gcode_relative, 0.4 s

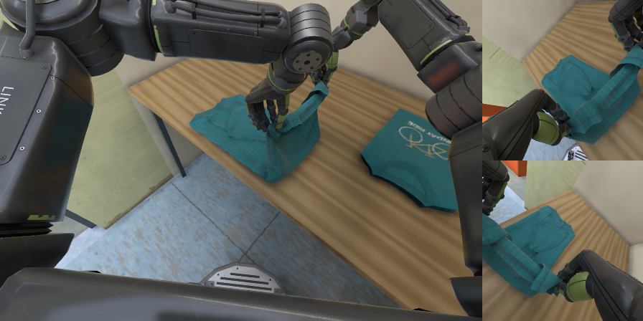R 634 -173 200, -15 -21 -97, 45 85 -26, 0, tips 15 37 125, 22 52 126, 4 52 127, -13 47 122, -28 49 110. L 457 -38 200, -15 -19 -97, -74 -62 24, 2, tips 16 -34 124, 21 -50 125, 4 -52 126, -13 -47 122, -27 -49 110. Base. Head 6 54. Camera 97 6 542, 58 6 -82, 10 -100 0

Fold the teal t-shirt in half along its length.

T1 G91 G1 X-11.9 Y-15.4 Z0.2 A-0.2 B0.0 C0.3 S0.0
T2 G91 G1 X-13.1 Y-16.5 Z0.4 A-0.1 B-0.1 C0.5 S0.0
M100 (base) 12.7 19.6 -0.5
